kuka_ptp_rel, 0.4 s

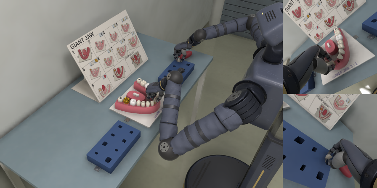R joints 81 64 -94 109 51 -56 57, 560 -286 59, 0 0 -100, 100 2 0, 7, tips 15 31 124, 16 62 126, 6 44 74, -10 40 66, -21 39 59. L joints 40 33 -44 126 26 -102 53, 486 134 86, 0 0 -100, -100 2 0, 5, tips 17 -32 124, 16 -59 125, 6 -45 63, -10 -43 56, -22 -42 51. Torso joints 659. Base. Camera 14 994 1020, 40 -62 -68, -84 -55 1

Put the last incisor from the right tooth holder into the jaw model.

R: GRIP(0.0)
R: SET_thumb({thumb_x 0.9, thumb_y 9.7, thumb_z -2.6})
R: SET_index({index_x 0.8, index_y -9.1, index_z -3.6})
R: SET_middle({middle_x 0.1, middle_y 0.0, middle_z -3.1})
R: SET_ring({ring_x 0.1, ring_y 0.1, ring_z -3.0})
R: SET_little({little_x 0.6, little_y -0.1, little_z -2.1})
L: PTP_REL {A1 -1.43, A2 0.31, A3 -0.71, A4 -0.46, A5 -1.37, A6 1.74, A7 0.11}
L: GRIP(4.5)
L: SET_thumb({thumb_x -1.1, thumb_y 15.1, thumb_z 4.0})
L: SET_index({index_x -2.8, index_y -15.0, index_z 5.1})
